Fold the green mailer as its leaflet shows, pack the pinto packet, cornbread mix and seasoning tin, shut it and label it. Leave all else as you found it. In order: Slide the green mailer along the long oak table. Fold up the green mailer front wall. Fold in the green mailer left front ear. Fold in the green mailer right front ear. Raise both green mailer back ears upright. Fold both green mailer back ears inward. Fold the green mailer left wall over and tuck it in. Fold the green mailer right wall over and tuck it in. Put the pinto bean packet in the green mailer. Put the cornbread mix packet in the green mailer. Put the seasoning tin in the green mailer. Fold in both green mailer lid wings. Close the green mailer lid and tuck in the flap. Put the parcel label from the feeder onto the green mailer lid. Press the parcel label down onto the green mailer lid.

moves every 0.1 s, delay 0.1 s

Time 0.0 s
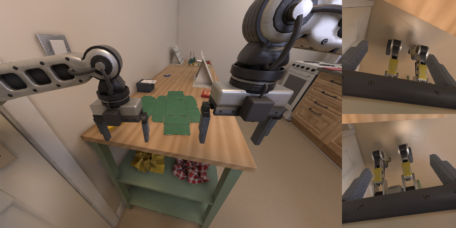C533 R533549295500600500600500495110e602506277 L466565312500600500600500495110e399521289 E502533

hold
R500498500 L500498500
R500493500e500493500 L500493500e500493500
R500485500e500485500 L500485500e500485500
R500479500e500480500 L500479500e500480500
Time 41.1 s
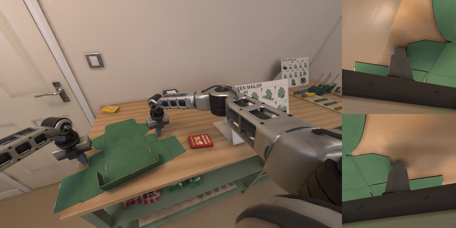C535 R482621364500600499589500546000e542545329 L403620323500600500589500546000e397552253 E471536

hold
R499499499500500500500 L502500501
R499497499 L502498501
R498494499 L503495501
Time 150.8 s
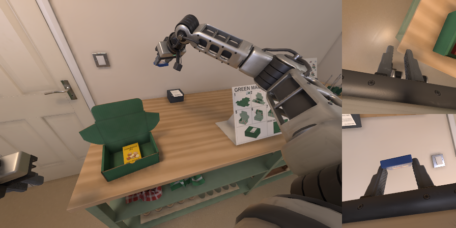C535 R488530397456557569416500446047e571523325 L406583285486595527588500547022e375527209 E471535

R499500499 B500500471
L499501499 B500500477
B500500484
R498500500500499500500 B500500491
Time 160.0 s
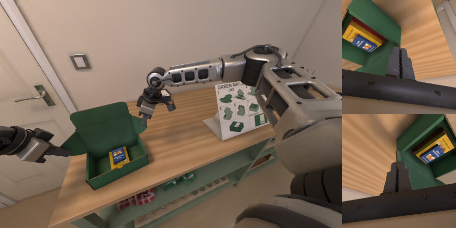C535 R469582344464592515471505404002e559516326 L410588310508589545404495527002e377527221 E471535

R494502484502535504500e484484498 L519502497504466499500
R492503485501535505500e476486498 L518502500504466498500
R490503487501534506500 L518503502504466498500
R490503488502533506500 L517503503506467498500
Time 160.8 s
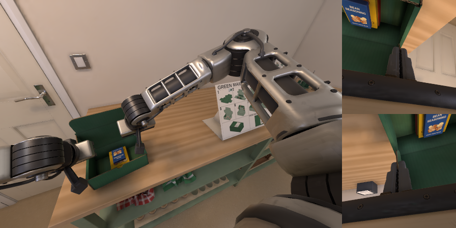C535 R465586333472579555410498456002e540513326 L423592310465575557416501446002e385534240 E471535

R506516492518498509500 L503515494517502511500e508505513
R503511496512498505500e487514501 L507512496511503506500e519471531
R502508498508498503514e489509500 L504509498507502505500e535447542
R501505498505499502500 L500505498504502503500e530459530
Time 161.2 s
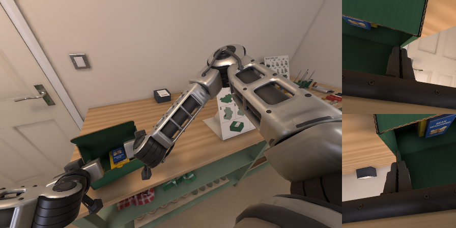C535 R467592329461558571412498453002e535520327 L425597307457552574414502449003e394526252 E471535

L498502499e513482510
hold
R500499500
R504494494
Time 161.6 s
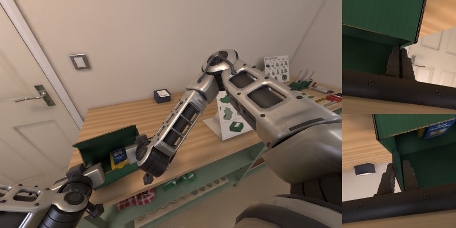C535 R467593329460556573412499453016e534521327 L425598307457550575413501450003e397521254 E471535

R509489487499500499500
R518491494492504496500
R526496507484509493500
R532498516478512490500e544481498 L499501500
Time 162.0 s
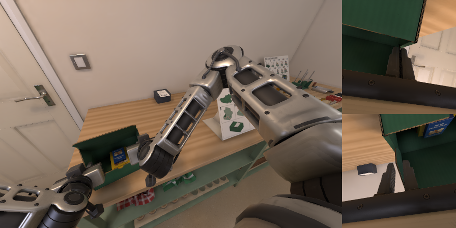C535 R475589327468566568409498458016e542516327 L425598307457550575413501450003e397521254 E471535

R534499520476513489500e544482495
R525494529482509493500e539489494
R514489538491503496504
R501482532495493492500
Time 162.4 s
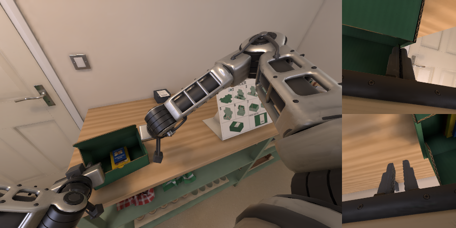C535 R485587337483584552404499471016e559511325 L425598307457550575413501450003e397521254 E471535

R488475518496482487504
R478472505496475484500
R474474498496472484505
R472478494495470484500
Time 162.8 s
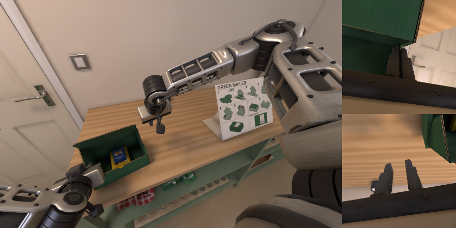C535 R479577344487590542418514445029e554505323 L425598307457550575413501450003e397521254 E471535

R471481492494469485504
R470484490494469486500
R470486488494469487504
R470488485493468489500
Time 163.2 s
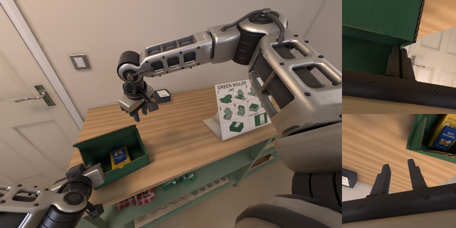C535 R465568340492596526461521410037e540503323 L425598307457550575413501450003e397521254 E471535

R471490483493468490505
R473493481493468491500
R473493479492468493504
R475494476492469494500
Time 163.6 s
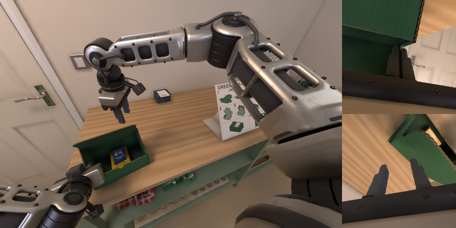C535 R454564332496599514505514401046e526506321 L425598307457550575413501450003e397521254 E471535

R478495475492470495500
R483496478494475497500
R489497483495483498500e486499493
R494499491497491499500e492499496
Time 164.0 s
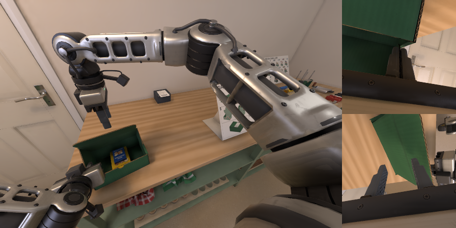C535 R445562322499600502544502410046e517507318 L425598307457550576413501450003e397521254 E471535

hold
hold
hold
R502510499
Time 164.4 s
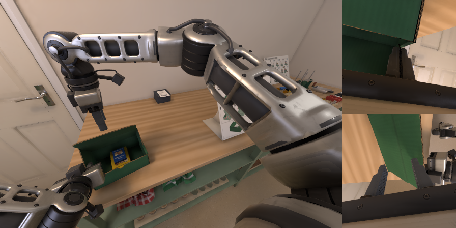C535 R444562321500600500549500413046e516508318 L424598307457550575413501450003e397521254 E471535

R503519497
R506522492
R508521488500500500503
R506525489
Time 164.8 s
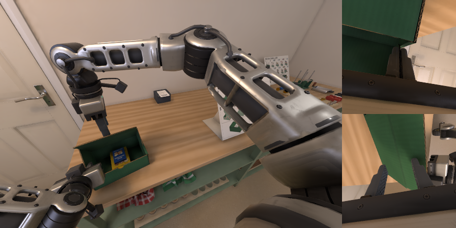C535 R446569318500600500549500413046e518510320 L424599307457549576413501450003e397522254 E471535

R504528494500500499508
R500528501
R497527507500500499492
R494525512
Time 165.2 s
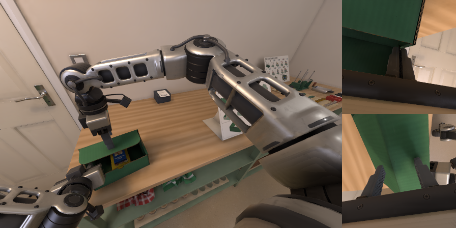C535 R447580317500600500549500413056e517516321 L425599307458550576413501451003e397522254 E471535

R493520515500500500500
R495515510 L500498501501500500500
L500498501501500500511
R500504502
